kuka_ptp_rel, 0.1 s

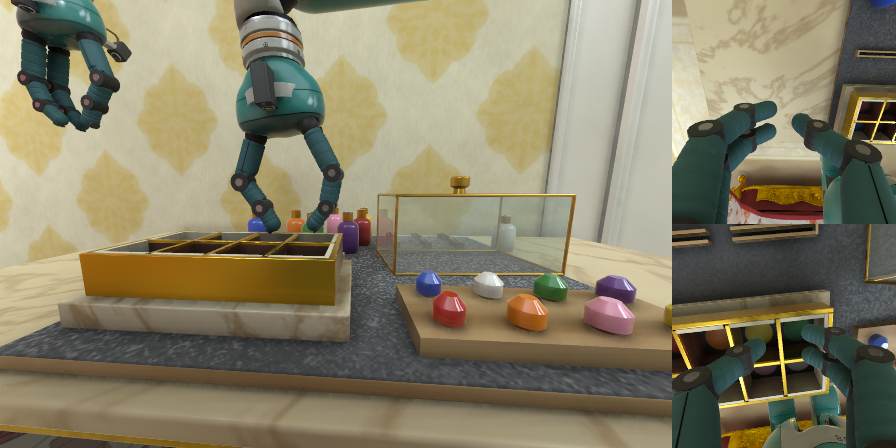R joints 137 30 -82 94 -74 90 5, 421 75 892, 3 -9 -100, -3 -100 9, 32, tips 0 -25 145, 12 24 147, -12 24 147. L joints 149 98 -95 99 -67 105 -57, 465 375 1020, 0 -1 -100, -1 -100 1, 13, tips 0 16 146, 12 -14 147, -12 -14 147. Torso joints 338. Base. Head 5 8. Camera 182 8 918, 99 9 -14, 9 -100 0

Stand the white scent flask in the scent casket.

R: PTP_REL {A1 0.50, A2 2.25, A3 0.74, A4 -0.20, A5 0.81, A6 1.50, A7 -1.97}
R: GRIP(34.5)
L: PTP_REL {A1 -0.01, A2 -0.05, A3 -0.01, A4 -0.03, A5 0.00, A6 -0.01, A7 0.01}
